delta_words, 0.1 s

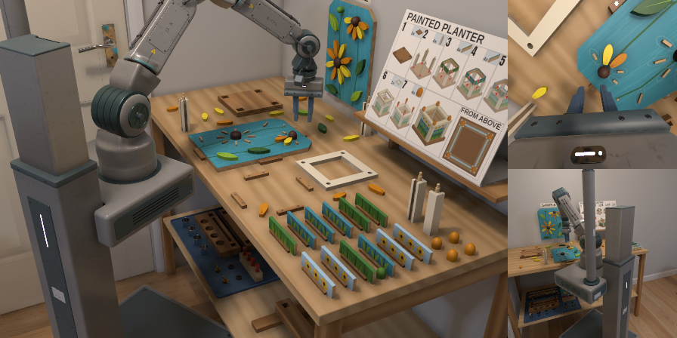R 144 660 1541, 0 100 0, -98 0 17, 29. Base. Camera 739, 0 48 88, 100 1 0

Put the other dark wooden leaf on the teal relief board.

R right 31 down 4 away 37 ccw 9 open 4 B500500500
